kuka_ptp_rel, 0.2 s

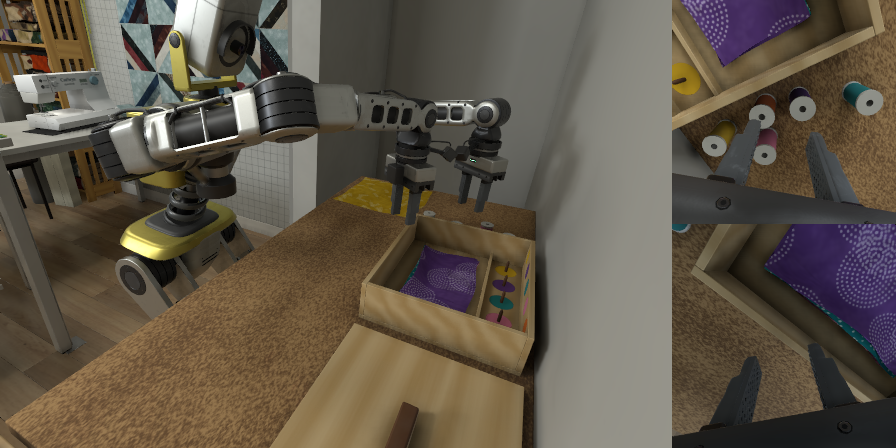R joints 109 -6 -107 63 -65 83 16, 470 79 918, 0 0 -100, 75 -66 0, 45. L joints 94 23 -85 46 88 -98 -109, 601 227 917, 0 0 -100, -75 67 0, 44. Torso joints 312. Base. Camera 603 -643 1241, -33 83 -44, 92 39 5

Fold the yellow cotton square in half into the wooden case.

R: PTP_REL {A1 0.02, A2 0.08, A3 0.02, A4 0.14, A5 0.00, A6 -0.06, A7 0.06}
L: PTP_REL {A1 0.03, A2 -0.05, A3 -0.02, A4 -0.08, A5 -0.03, A6 -0.04, A7 -0.03}
SET_base({forward 0.0, left 0.0, turn_left 3.07})
